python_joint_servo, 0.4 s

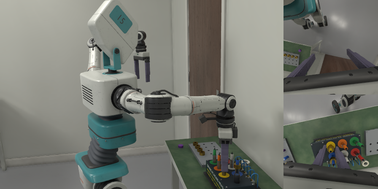R joints 51 105 -56 110 -83 82 -131, 308 -524 109, 0 0 -100, 66 76 0, 36. L joints -21 133 50 107 134 -96 46, 360 255 344, 0 0 -100, 0 100 0, 128. Torso joints 382. Base. Camera -417 -1294 652, 43 87 -23, 89 -45 -5
right.servo_j([0.886, 1.825, -0.985, 1.920, -1.446, 1.436, -2.291])
right.gripper.move(0.036)
left.servo_j([-0.369, 2.318, 0.877, 1.866, 2.340, -1.668, 0.801])
left.gripper.move(0.128)
torso.move(0.382)
base.move(0.000, 0.000, 0.000)

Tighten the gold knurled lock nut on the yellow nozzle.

right.servo_j([0.888, 1.825, -0.986, 1.920, -1.446, 1.436, -2.333])
right.gripper.move(0.017)
